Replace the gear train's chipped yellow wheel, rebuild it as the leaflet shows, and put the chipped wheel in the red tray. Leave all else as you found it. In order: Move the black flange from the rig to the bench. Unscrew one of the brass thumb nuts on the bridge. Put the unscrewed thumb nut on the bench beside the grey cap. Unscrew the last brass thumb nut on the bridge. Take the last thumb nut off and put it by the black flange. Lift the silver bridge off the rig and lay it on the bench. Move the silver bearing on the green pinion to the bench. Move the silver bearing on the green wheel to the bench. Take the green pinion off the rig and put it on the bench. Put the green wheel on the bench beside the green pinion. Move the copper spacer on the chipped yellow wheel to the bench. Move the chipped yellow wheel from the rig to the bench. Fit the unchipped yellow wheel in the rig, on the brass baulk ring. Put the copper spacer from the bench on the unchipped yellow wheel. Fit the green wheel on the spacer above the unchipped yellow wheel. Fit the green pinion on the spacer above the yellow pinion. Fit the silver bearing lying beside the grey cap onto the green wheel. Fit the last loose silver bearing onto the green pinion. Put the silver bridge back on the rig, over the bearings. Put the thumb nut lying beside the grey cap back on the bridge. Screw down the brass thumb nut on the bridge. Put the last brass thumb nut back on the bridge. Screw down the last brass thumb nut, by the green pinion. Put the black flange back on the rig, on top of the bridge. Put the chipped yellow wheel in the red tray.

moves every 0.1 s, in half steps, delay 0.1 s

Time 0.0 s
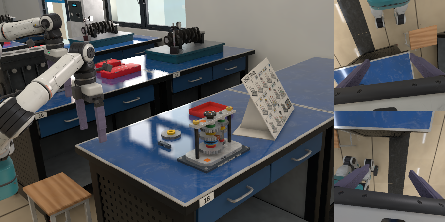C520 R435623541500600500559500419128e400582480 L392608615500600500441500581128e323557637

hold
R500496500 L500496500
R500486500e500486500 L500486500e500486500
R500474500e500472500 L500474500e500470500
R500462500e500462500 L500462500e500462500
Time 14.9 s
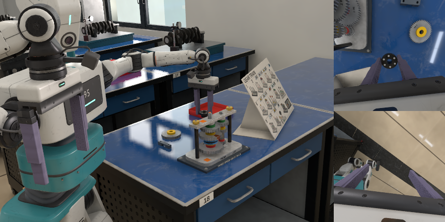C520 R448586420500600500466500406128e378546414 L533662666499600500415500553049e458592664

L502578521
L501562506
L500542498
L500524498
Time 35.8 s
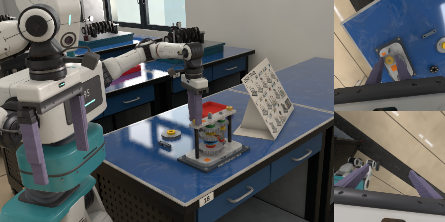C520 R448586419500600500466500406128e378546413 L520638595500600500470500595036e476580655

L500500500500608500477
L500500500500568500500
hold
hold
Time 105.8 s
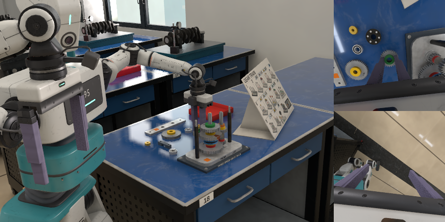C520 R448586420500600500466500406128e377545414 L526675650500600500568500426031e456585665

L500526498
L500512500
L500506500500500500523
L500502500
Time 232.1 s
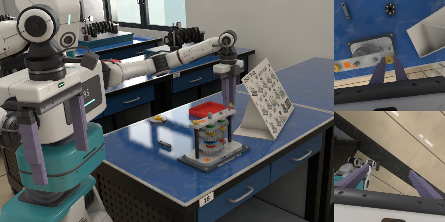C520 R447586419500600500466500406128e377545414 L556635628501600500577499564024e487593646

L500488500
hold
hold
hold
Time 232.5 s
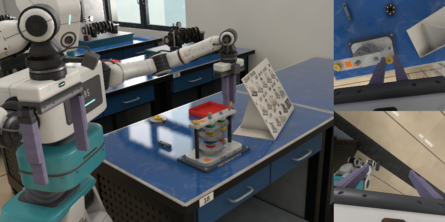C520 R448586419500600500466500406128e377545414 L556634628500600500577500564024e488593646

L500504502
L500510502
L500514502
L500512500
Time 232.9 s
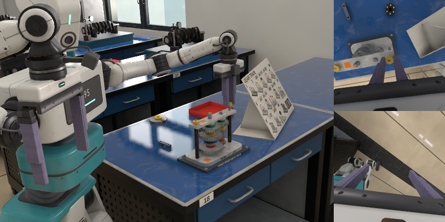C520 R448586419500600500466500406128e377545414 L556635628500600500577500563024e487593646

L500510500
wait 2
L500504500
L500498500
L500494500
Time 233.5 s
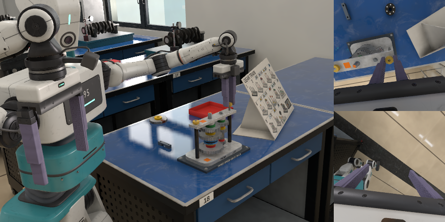C520 R448586419500600500466500406128e377545414 L556635628500600500577499563024e488593646

L500488500
L500490500
hold
hold
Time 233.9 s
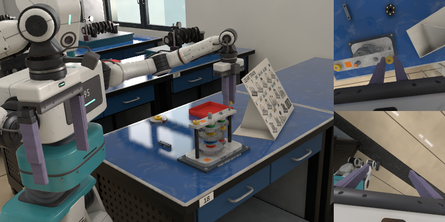C520 R448586419500600500466500406128e377545414 L556633628500600500577500563024e488593646

L500506500
L500512500
L500514500
L500512500
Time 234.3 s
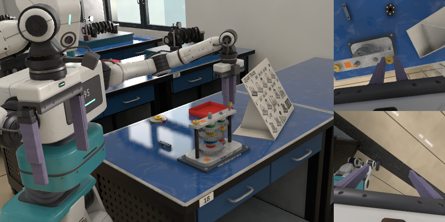C520 R448586419500600500466500406128e377545414 L556635628500600500577500563024e488593646

L500510500500500502500
hold
hold
L500498500
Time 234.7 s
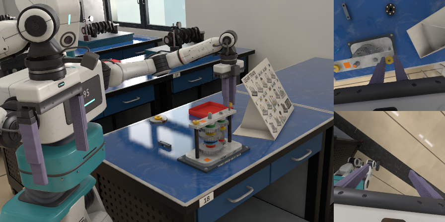C520 R447586419500600500466500406128e377545414 L556635628500600500577500564024e488593646

L500484502
L499460506500504500500
L493448513500508500500
L482466537500522500500
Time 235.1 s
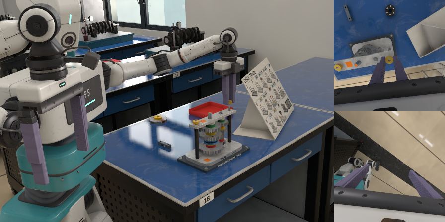C520 R448586419500600500466500406128e377545414 L556629629500600500579500562024e489591645

L471490562500540500500
L463512580500552500500
L460528586500558500500
L461544584500560500500
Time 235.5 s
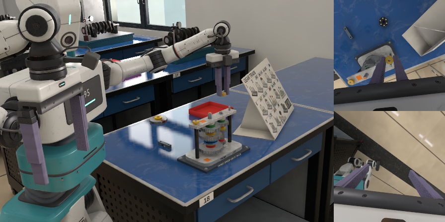C520 R448586420500600500466500406128e377545414 L550628641500600500592500539024e482590651

L461554580500560500500
L464560578500560500500
L464562576500560500500
L464562576500560500500
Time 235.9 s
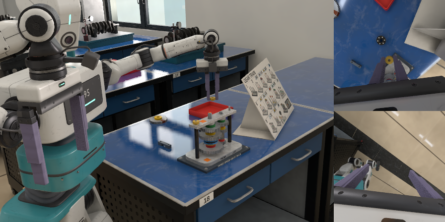C520 R448586420500600500466500406128e377545414 L540641661499600500599501488024e465587661

L464562576500560500500
L467564575500560498500
L467566573500558498500
L471574563500550500500
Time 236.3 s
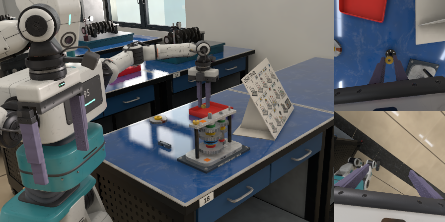C520 R448586419500600500466500406128e377545414 L532656678500600500584500445024e458584664

L478582551500540500500
L486580528502524500500
L494570509
L500550502
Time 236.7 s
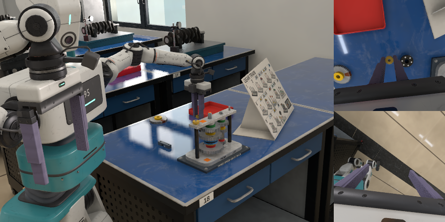C520 R448586420500600500466500406128e377545414 L528671686499600500568500427024e459585664

L500530500500500498500
L500520500
L500516500
L500512498
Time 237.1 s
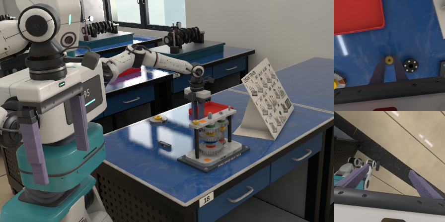C520 R448586419500600500466500406128e377545414 L527680687500600500568500427024e461587663

L500508500500502500521
hold
hold
hold
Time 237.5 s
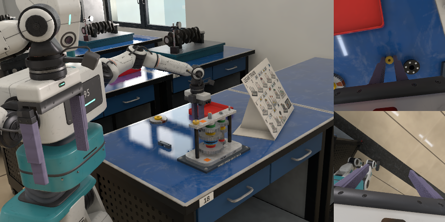C520 R448586419500600500466500406128e377545414 L527681687500600500567500426033e461587663

hold
hold
L500488500
L500474500
L500452500500498500500
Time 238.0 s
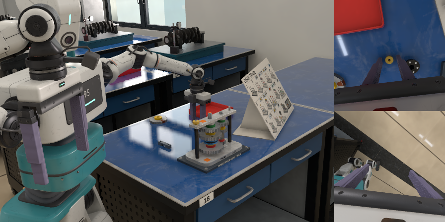C520 R448586420500600500466500406128e377545414 L527680687500600500567500426045e460586663

L500438498500492500500
L500444500500478500500
L500460500500460500500
L500478500500438502500e499506504
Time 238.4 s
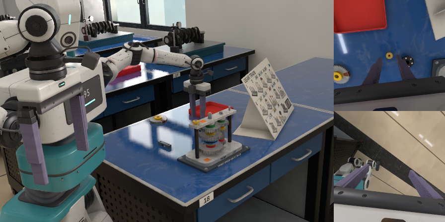C520 R447586419500600500466500406128e377545414 L527669686500600500573500432045e458584664

L500492500498420502500
L502502498500414500500
L500508500500418500500
L500518500500434500500
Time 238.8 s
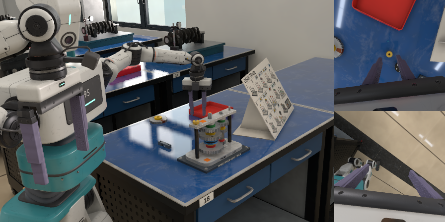C520 R448586420500600500466500406128e377545414 L528666686500600500598500481045e457584664

L500530500500454500500
L500534498500476500500
L500528500500492500500
L500516502
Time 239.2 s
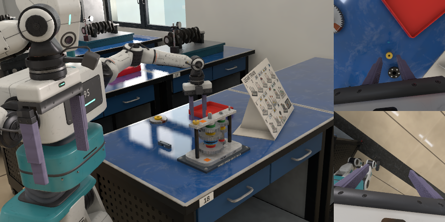C520 R448586420500600500466500406128e377545414 L528672686500600500598500519045e459585664

hold
hold
hold
L500508500500500500491
L500516500
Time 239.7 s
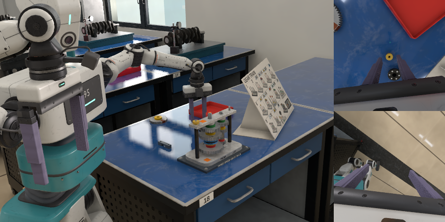C520 R448586419500600500466500406128e377545414 L528674687500600500598500519045e459586664

L500526500
L500532500
L500526500
L500516500
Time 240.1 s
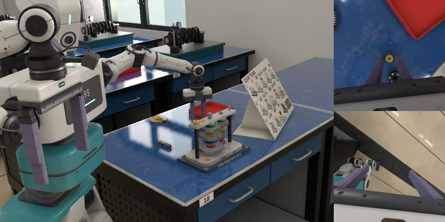C520 R448586419500600500466500406128e377545414 L527680686500600500598500519036e461587663

L500508500
L500506500
hold
hold
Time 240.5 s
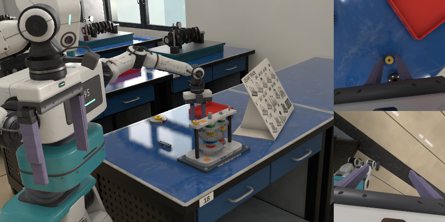C520 R448586419500600500466500406128e377545414 L527682687500600500598500519036e461588663

L500500500500500500477
hold
hold
hold
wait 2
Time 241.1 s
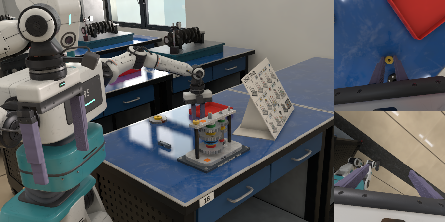C520 R448586419500600500466500406128e377545414 L527682687500600500598500519024e461588663

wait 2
L500488500
L500472500
L500448500
L501430494500498500500
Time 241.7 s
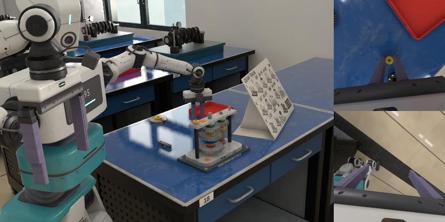C520 R448586420500600500466500406128e377545414 L528677686500600500598500519024e460586664

L509418477500494500500
L518416463500490500500
L525426446500486500500
L530436435500484502500
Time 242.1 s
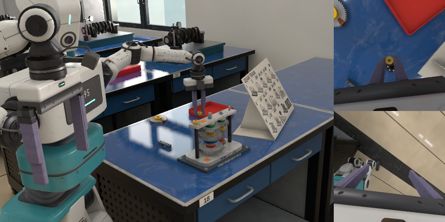C520 R447586419500600500466500406128e377545414 L530662682500600500597500523024e457583664

L533440429500482502500
L535440427500482500500
L535440429500482500500
L533440429498482500500
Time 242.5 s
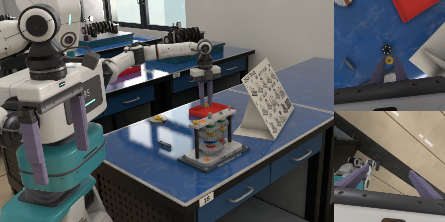C520 R448586419500600500466500406128e377545414 L537648667500600501593500536024e462586663

L533442427498482500500
L535444426500482500500e557510469
L536452424500480502500e563506462
L539464420500480502500e560504457
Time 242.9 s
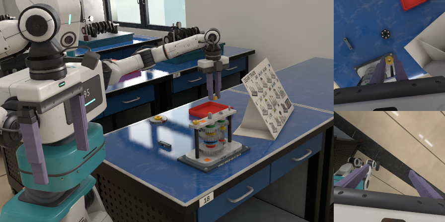C520 R448586420500600500466500406128e377545414 L546633649500600500586500550024e477589655

L539478418500482500500
L537490420500484500500
L529506438500488500500
L518520461500492500500
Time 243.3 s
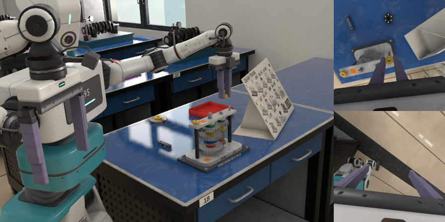C520 R448586419500600500466500406128e377545414 L554629633500600500579500561024e486590648

L508530481
L503532496
L500526500
L500518500
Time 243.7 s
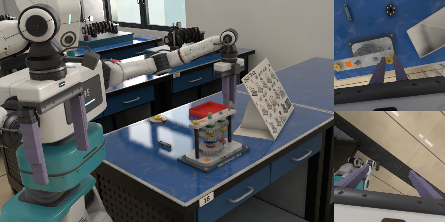C520 R448586420500600500466500406128e377545414 L556635628499600500577500564024e488593646

L500510500
hold
hold
hold
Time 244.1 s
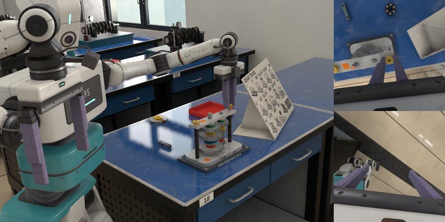C520 R448586420500600500466500406128e377545414 L556637628500600500577500563024e487593646

L498504498
L500508498
L500510498
L500508498500508500500
L498504498500550500500
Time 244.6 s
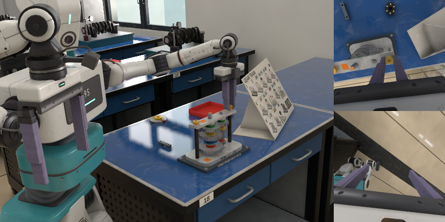C520 R448586420500600500466500406128e377545414 L556638629500600500578500563024e487593646

L498504498500594500500
L498504498500614500500
L498504498500618500500
L498504498500620500500
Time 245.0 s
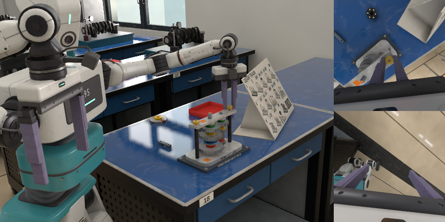C520 R448586420500600500466500406128e377545414 L556638629500600500599500510024e487593647

L498504498500620500500
L498504498500618500500
L498504498500618502500
L498504498500618502500
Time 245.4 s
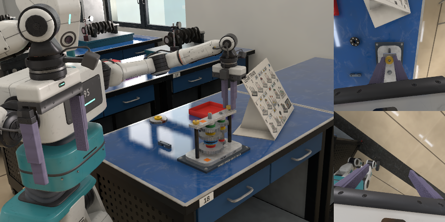C520 R448586420500600500466500406128e377545414 L556638629501600501570500428024e487593647

L498504498500620502500
L498504498500620502500
L498504498500618502500
L498504498500618502500
